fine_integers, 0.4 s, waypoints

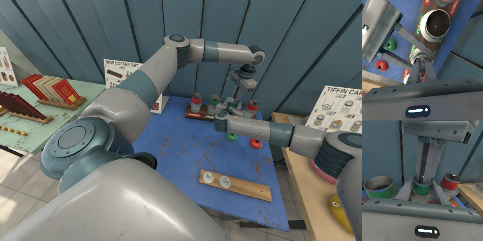R 730 220 124, 95 21 -25, 21 -98 0, 57. L 726 219 126, 0 0 -100, 48 88 0, 15. Base. Head 44 49. Camera 113 57 597, 47 46 -75, 70 -72 0
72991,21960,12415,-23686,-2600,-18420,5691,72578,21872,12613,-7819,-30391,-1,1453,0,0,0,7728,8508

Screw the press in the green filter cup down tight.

72944,21913,12413,-23662,-2597,-18412,4834,72569,21875,12621,-8290,-30270,28,0,4,0,-12,7644,8508
